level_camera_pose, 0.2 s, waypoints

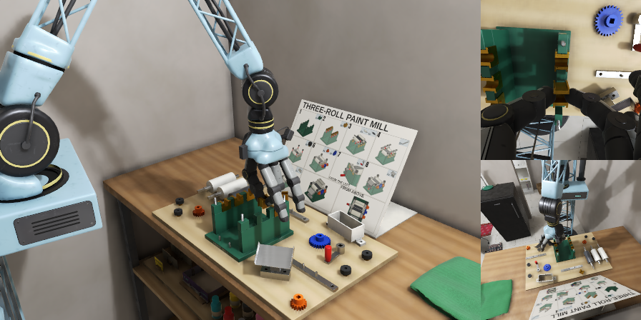R 28 564 1044, 1 100 -1, 62 -1 -79, 11, tips 0 -19 175, 30 95 176, 0 15 177, -30 101 174. Base. Camera 720, -2 41 91, 100 6 0
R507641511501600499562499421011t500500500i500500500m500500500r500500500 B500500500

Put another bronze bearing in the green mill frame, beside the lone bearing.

R506643511500600499561499421000t500508497i500501500m500488495r500499501
